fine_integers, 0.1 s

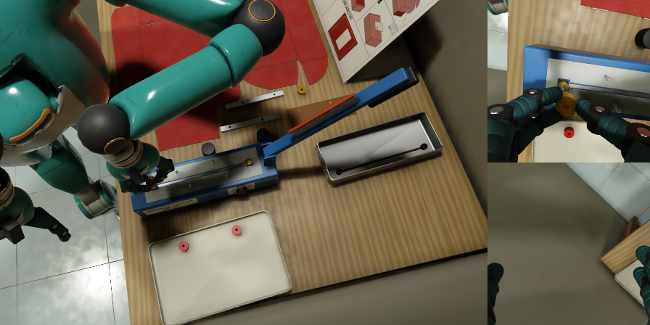R 391 -91 285, 20 -43 -88, -27 84 -48, 126, tips 0 -75 146, 12 74 147, -12 74 147. L 333 126 125, 1 0 -100, 28 96 0, 11, tips 0 15 144, 12 -14 146, -12 -13 146. Base. Camera 643 172 829, -30 17 -94, 58 81 -5
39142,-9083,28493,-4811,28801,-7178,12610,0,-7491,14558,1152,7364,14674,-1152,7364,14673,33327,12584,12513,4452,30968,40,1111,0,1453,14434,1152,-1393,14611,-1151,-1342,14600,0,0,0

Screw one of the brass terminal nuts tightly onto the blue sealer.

39142,-9067,28484,-4810,28799,-7172,12610,0,-7487,14560,1152,7361,14675,-1151,7361,14675,33383,12128,12519,4467,30951,-13,0,0,335,13961,1151,-450,14193,-1152,-462,14275,-7,4,2
